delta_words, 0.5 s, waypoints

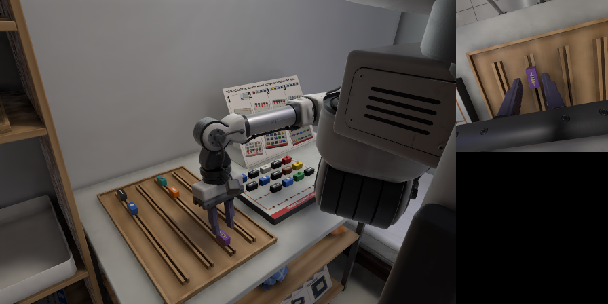R -3 457 519, 12 98 -16, -78 0 -62, 32. Base. Camera 522, 1 45 89, 100 -2 0

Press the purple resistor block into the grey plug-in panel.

R down 15 tipaway 0 B500500500
